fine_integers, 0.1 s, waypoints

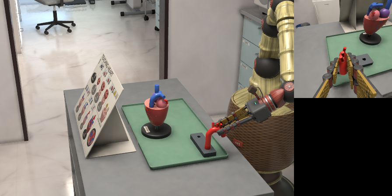R 631 262 106, 67 -52 -53, -61 -80 0, 20. Base. Camera 1688 1173 870, -56 -71 -42, -79 62 -1
63142,26179,10584,23715,-7963,13149,2003,0,0,0

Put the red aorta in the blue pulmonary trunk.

63124,26157,12951,23630,-7979,13358,1151,-4,-18,-4
